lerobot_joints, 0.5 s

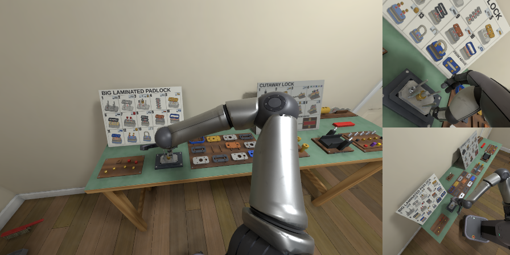R joints 138 42 38 118 -105 -67 106, 499 -177 82, 0 0 -100, 83 -56 0, 40, tips 13 13 105, 20 66 106, 6 66 105, -8 34 55. Torso joints 710. Base. Head -32 40. Camera 124 -45 543, 65 -41 -64, -53 -85 0
{"j1.pos": 138.2, "j2.pos": 41.8, "j3.pos": 37.7, "j4.pos": 118.3, "j5.pos": -105.1, "j6.pos": -67.2, "j7.pos": 106.0, "grip.pos": 50, "thumb_x.pos": 12.5, "thumb_y.pos": 13.2, "thumb_z.pos": 104.6, "index_x.pos": 20.2, "index_y.pos": 66.1, "index_z.pos": 105.9, "middle_x.pos": 5.8, "middle_y.pos": 66.3, "middle_z.pos": 105.3, "ring_x.pos": -8.2, "ring_y.pos": 34.0, "ring_z.pos": 55.3, "t1.pos": 710.5, "forward.pos": 0.0, "left.pos": 0.0, "turn_left.pos": 0.0, "pan.pos": -32.0, "tilt.pos": 39.9}

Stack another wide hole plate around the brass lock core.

{"j1.pos": 158.0, "j2.pos": 75.3, "j3.pos": 17.5, "j4.pos": 132.1, "j5.pos": -121.0, "j6.pos": -68.9, "j7.pos": 84.0, "grip.pos": 62, "thumb_x.pos": 12.6, "thumb_y.pos": 8.2, "thumb_z.pos": 104.4, "index_x.pos": 20.2, "index_y.pos": 70.4, "index_z.pos": 105.7, "middle_x.pos": 5.2, "middle_y.pos": 71.0, "middle_z.pos": 105.2, "ring_x.pos": -8.3, "ring_y.pos": 34.1, "ring_z.pos": 54.9, "t1.pos": 710.2, "forward.pos": -0.1, "left.pos": -0.1, "turn_left.pos": 0.0, "pan.pos": -31.9, "tilt.pos": 39.9}
